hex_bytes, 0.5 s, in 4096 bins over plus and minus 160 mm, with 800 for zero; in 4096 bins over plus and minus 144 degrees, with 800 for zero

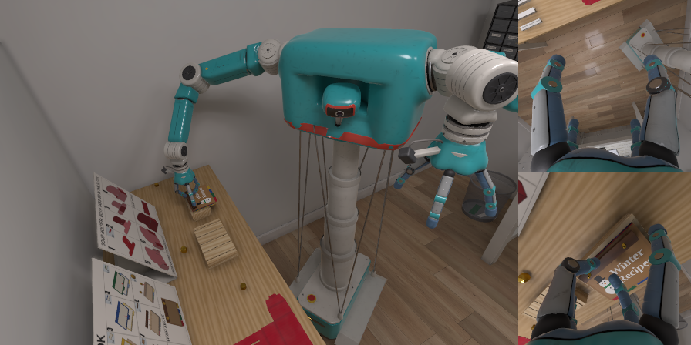R -376 760 927, -2 100 0, 90 2 44, 22, tips 0 -18 123, 78 0 121, 0 18 123, -78 0 121. L 291 379 395, 0 100 0, -80 0 59, 126, tips 0 73 123, 73 0 123, 0 -73 123, -73 0 123. Base. Camera 851, -6 59 80, 99 11 0

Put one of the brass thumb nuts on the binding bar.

80E7FE76F800800800CEA8007E980288580079D80080980C77880079E800800800800800800000800800800800800800800800800800800800800800800
